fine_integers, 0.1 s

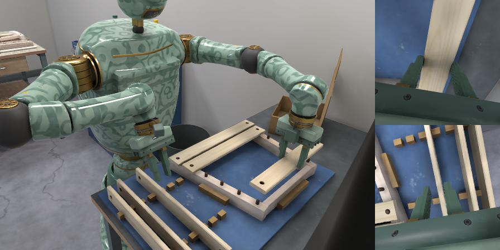R 426 -192 123, 42 -3 -90, -8 -100 0, 24. L 654 113 135, 0 0 -100, 100 -7 0, 49. Base. Camera 867 -571 605, -59 64 -49, 72 69 2
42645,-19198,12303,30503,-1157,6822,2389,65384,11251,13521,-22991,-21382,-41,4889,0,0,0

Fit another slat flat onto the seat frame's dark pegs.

42655,-19148,12181,30511,-1146,6816,2389,65370,11227,13346,-22992,-21389,-45,3794,10,10,-1
